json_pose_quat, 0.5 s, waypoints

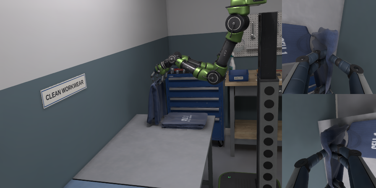R 686 -72 341, 41 -1 -91, -91 1 -41, 1, tips 0 -9 142, 12 9 145, -12 9 144. L 688 56 341, 41 -1 -91, 91 -2 41, 0, tips 0 8 142, 12 -10 145, -12 -8 144. Base. Camera 119 2113 805, 31 -92 -25, -95 -30 -9
{"right": {"position": [0.686, -0.072, 0.341], "rotation": [0.147, -0.686, 0.696, -0.151], "gripper": 0.001, "thumb": [0.000, -0.009, 0.142], "index": [0.012, 0.009, 0.145], "middle": [-0.012, 0.009, 0.144]}, "left": {"position": [0.688, 0.056, 0.341], "rotation": [0.150, 0.698, 0.684, 0.147], "gripper": 0.000, "thumb": [0.000, 0.008, 0.142], "index": [0.012, -0.010, 0.145], "middle": [-0.012, -0.008, 0.144]}, "base": [0.000, 0.000, 0.000]}

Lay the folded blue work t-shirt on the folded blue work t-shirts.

{"right": {"position": [0.513, -0.069, 0.220], "rotation": [0.135, -0.688, 0.700, -0.136], "gripper": 0.000, "thumb": [0.000, 0.015, 0.127], "index": [0.012, -0.011, 0.135], "middle": [-0.012, -0.011, 0.134]}, "left": {"position": [0.516, 0.059, 0.220], "rotation": [0.139, 0.700, 0.687, 0.134], "thumb": [0.000, -0.015, 0.128], "index": [0.012, 0.010, 0.134], "middle": [-0.012, 0.010, 0.134]}}
